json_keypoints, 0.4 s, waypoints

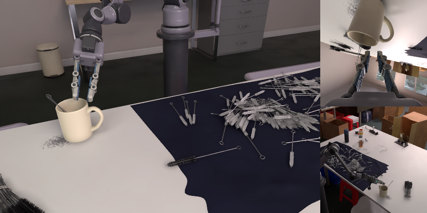R 429 -440 882, 74 -30 -61, 20 95 -23, 21. Camera 1014 -448 1150, -82 29 -50, 35 94 -3
{"arm": {"points": [341.0, -403.4, 954.4, 425.0, -459.1, 886.2, 433.4, -420.0, 877.0]}}

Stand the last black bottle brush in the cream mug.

{"arm": {"points": [393.7, -366.9, 976.3, 475.2, -403.5, 893.5, 467.1, -366.0, 879.1]}}
